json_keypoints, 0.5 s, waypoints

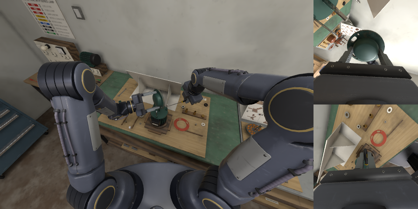R 475 -170 292, 29 3 -96, -89 -35 -29, 10. L 461 6 308, 35 -94 -2, 56 19 80, 75. Base. Head 0 52. Camera 49 0 791, 62 0 -79, 0 -100 0
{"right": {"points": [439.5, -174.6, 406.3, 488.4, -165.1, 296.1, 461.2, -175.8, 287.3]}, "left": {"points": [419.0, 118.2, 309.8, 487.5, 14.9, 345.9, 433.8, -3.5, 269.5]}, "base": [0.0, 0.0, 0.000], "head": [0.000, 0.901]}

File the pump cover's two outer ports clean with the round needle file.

{"right": {"points": [433.2, -158.8, 411.1, 478.4, -151.3, 299.7, 460.4, -157.8, 293.8]}, "left": {"points": [418.9, 118.2, 310.2, 484.5, 14.1, 342.8, 436.7, -2.7, 274.5]}}
